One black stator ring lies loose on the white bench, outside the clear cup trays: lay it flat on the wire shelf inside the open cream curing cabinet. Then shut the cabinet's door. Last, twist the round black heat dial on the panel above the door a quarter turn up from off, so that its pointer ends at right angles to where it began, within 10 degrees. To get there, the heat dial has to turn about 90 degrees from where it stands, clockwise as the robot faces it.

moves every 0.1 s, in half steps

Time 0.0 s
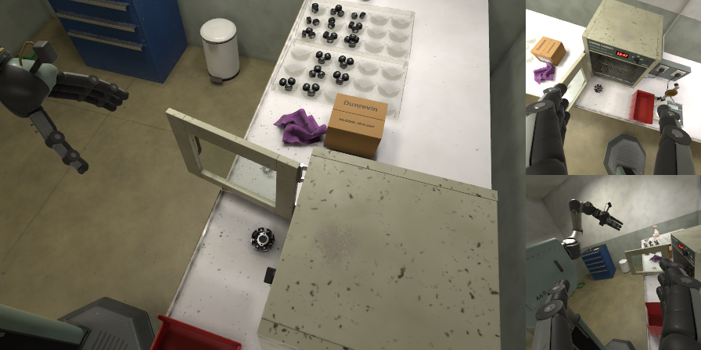C558 R409619205502507600596527496126t500425645i523574647m500574647r477574647e335643125 L428610340567573486489491401126t500576645i523426647m500426647r477426647e337592399

R497498501 L497498501
L500500500497496501500t500496500i500504500m500504500r500504500e497490497
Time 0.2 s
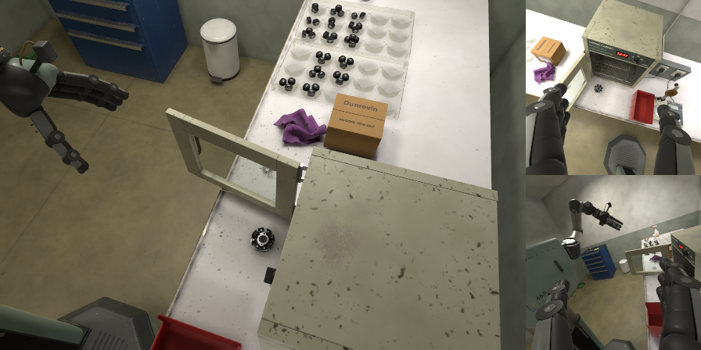C558 R409619205502507600596527496126t500425645i523574647m500574647r477574647e335643125 L428610341567573486489491401126t500576645i523426647m500426647r477426647e337592399

L505504498491488505500t500492500i500508500m500508500r500508500e487476494
R496500498 L520514496481476509500t500490500i500510500m500510500r500510500e489458486
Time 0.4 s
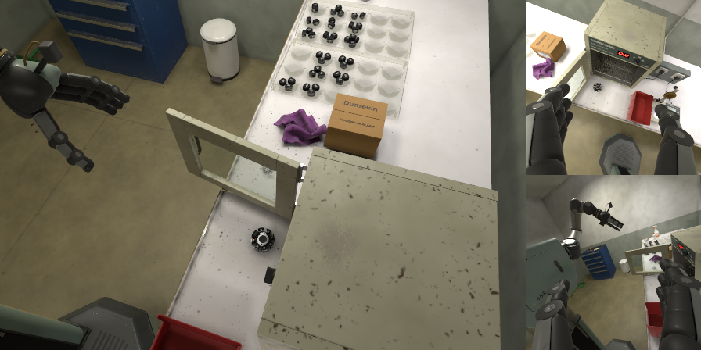C558 R409619205502507600596527496126t500425645i523574647m500574647r477574647e335643125 L430611340566574487495486401121t500570645i523432647m500432647r477432647e336589398

L540526494468462512500t500489500i500510500m500510500r500510500e495440478
L553538493460448515500t500491500i500509500m500509500r500509500e522444481
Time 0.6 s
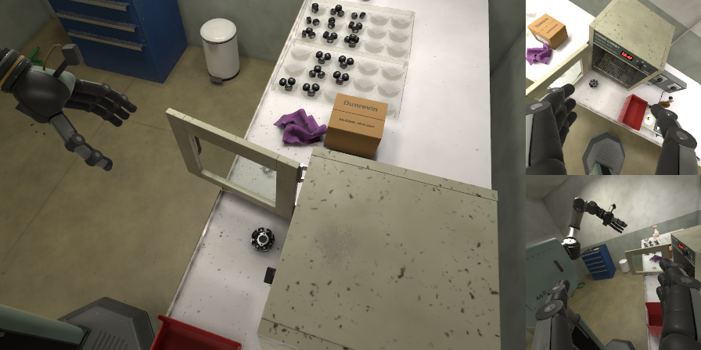C558 R409619205502507600596527496126t500425645i523574647m500574647r477574647e335643125 L435615340564576488513474404109t500564645i523438647m500438647r477438647e335583396

L561546492455440517500t500493500i500504500m500504500r500504500e558468493
L561552490452438514500t500497500i500499500m500499500r500499500e575492498
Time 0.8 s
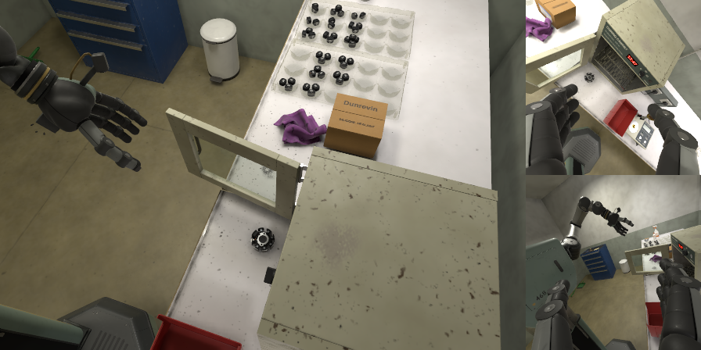C558 R409619204502507600596527496126t500425645i523574647m500574647r477574647e335643125 L442620338561578489536459416102t500560646i523441647m500441647r477441647e341579395

L559558491454436510500t500495502i500505501m500505501r500505501
R497498503 L552560492455434508500t500504500i500501500m500501500r500501500
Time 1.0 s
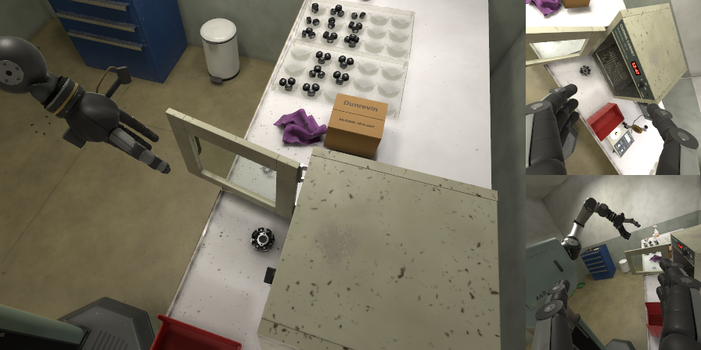C558 R409620205502507600596527496126t500425645i523574647m500574647r477574647e335643125 L449627338561579490556449435100t500559646i523442647m500442647r477442647e349579395

L547560493453434507500t500501499i500503500m500503500r500503500
L541564492454434506500t500497500
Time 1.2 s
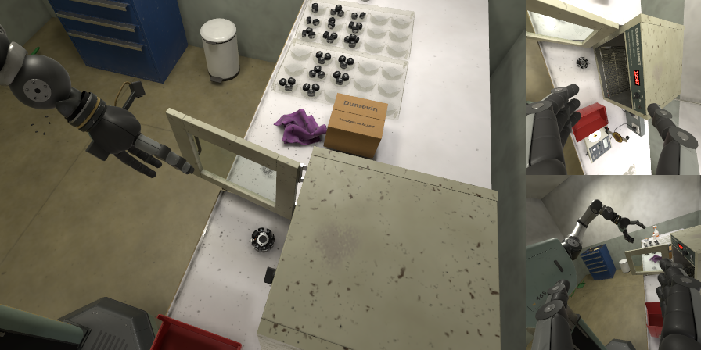C558 R409619205502507600596527496126t500425645i523574647m500574647r477574647e335643125 L454634337560579491571441461101t500561646i523443647m500443647r477443647e356581395

L538566493455432504500t500481501i500508501m500508501r500508501
L537568495453430503500t500500499i500500499m500500499r500500499
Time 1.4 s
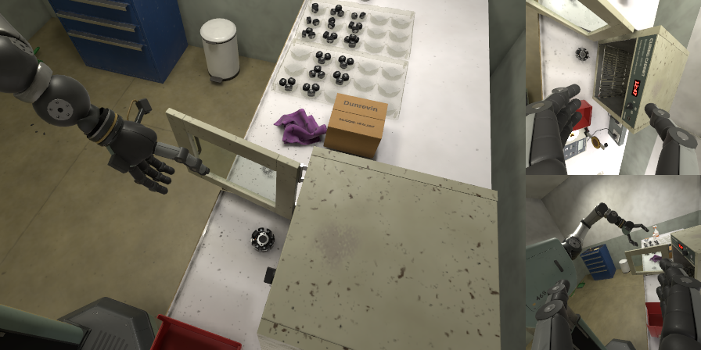C558 R409619205502507600596527496126t500425645i523574647m500574647r477574647e335643125 L459642336561579493578438492090t500553647i523446647m500446647r477446647e363585395

L534570498451430502500t500498500i500501500m500501500r500501500
L530572500449428501500t500507498i500496499m500496499r500496499
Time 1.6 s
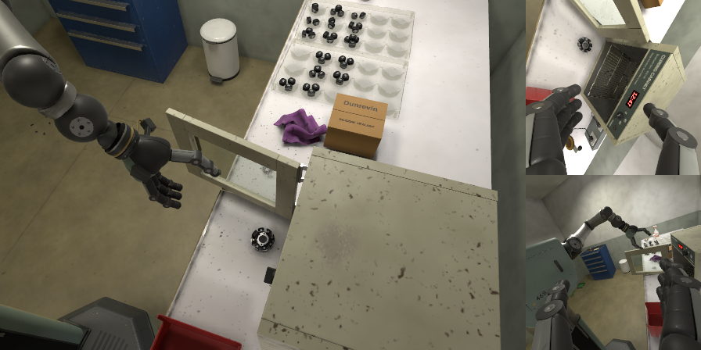C558 R409619205502507600596527496126t500425645i523574647m500574647r477574647e335643125 L463650336562578494577441525092t500555646i523445647m500445647r477445647e368590395

L528572501447426501500
L523574502444424499500
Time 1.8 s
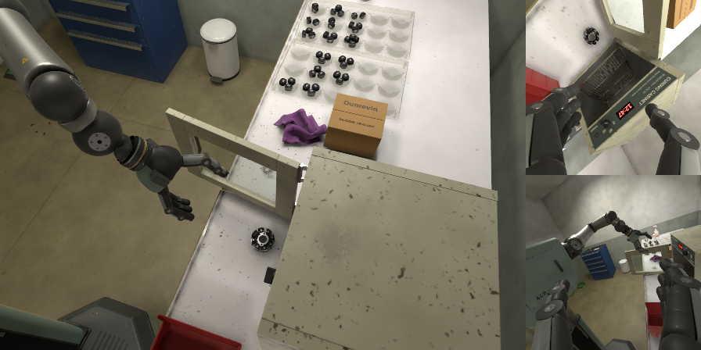C558 R409619205502507600596527496126t500425645i523574647m500574647r477574647e335643125 L466658336563578496565450557097t500558645i523443647m500443647r477443647e373596395

L523576503442422498500i500499500m500499500r500499500
L519574506443424496500
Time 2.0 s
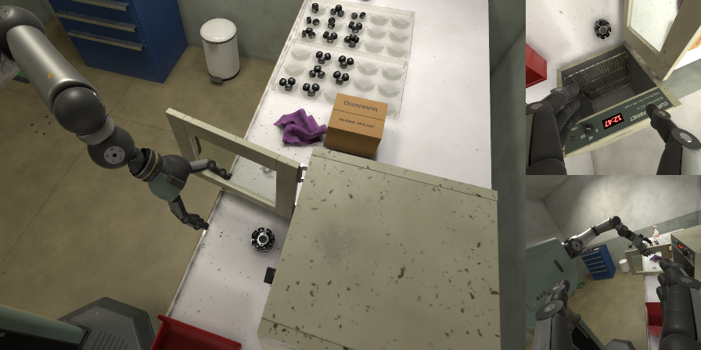C558 R409619205502507600596527496126t500425645i523574647m500574647r477574647e335643125 L469667336564577497545465582097t500558645i523443647m500443647r477443647e376605395

L516576507441424495500
L515574507439424495500
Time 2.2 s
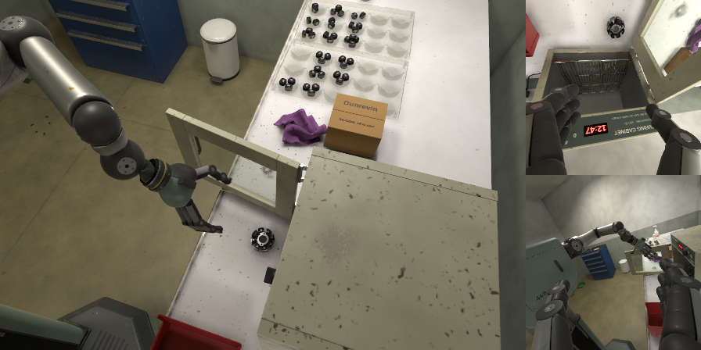C558 R409619205502507600596527496126t500425645i523574647m500574647r477574647e335643125 L472675337566575499518486597098t500558645i523443647m500443647r477443647e377610396

L512574508439424495500
L509574509437424494500
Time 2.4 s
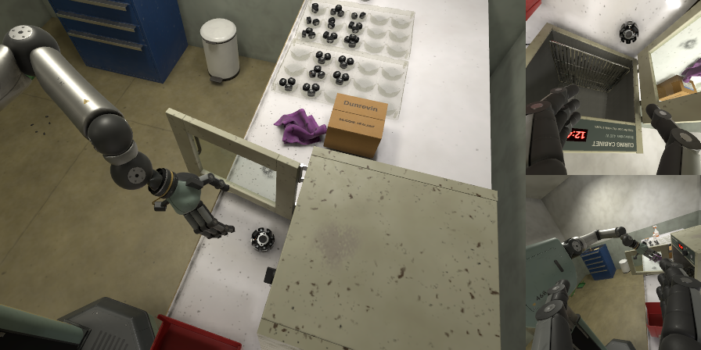C558 R409619205502507600596527496126t500425645i523574647m500574647r477574647e335643125 L473684338567574501489509599098t500558645i523443647m500443647r477443647e377615395

L509570509437424494500
L509568509437426494500
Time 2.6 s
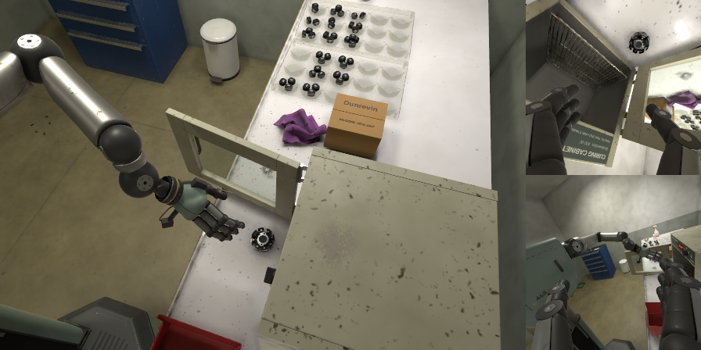C558 R409619205502507600596527496126t500425645i523574647m500574647r477574647e335643125 L475692339568573503462532587098t500558645i523443647m500443647r477443647e378620395

L508568506437426494500e494576493
L506566507437426494500e487586490
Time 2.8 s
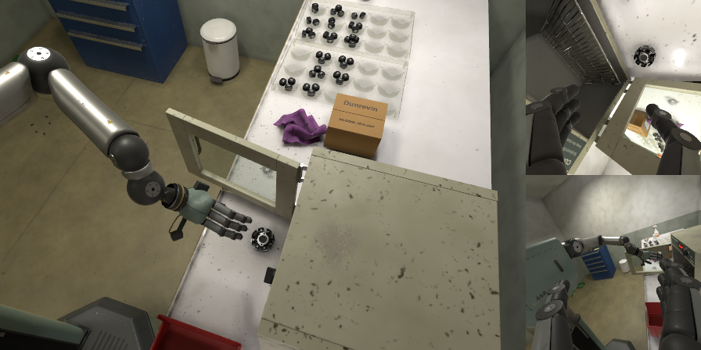C558 R409619205502507600596527496126t500425645i523574647m500574647r477574647e335643125 L476699340569573505442551563098t500558645i523443647m500443647r477443647e377627395

L505566509436424491500e482586487
L505562509438426492500
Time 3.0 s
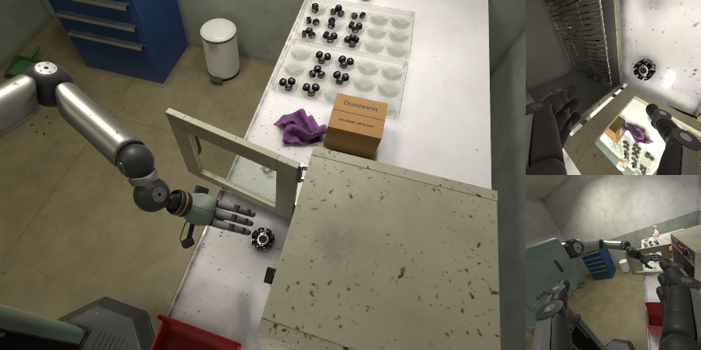C558 R409619205502507600596527496126t500425645i523574647m500574647r477574647e335643125 L477707341569572507430565530098t500558645i523443647m500443647r477443647e375636393

L504560506438426492500
L505558504438426492500
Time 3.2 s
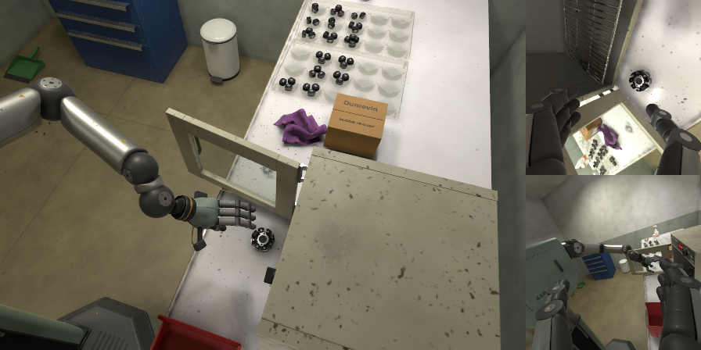C558 R409619205502507600596527496126t500425645i523574647m500574647r477574647e335643125 L478714342569572509428569494098t500558645i523443647m500443647r477443647e372646391

L504558506439426490500
L502556505439426490500
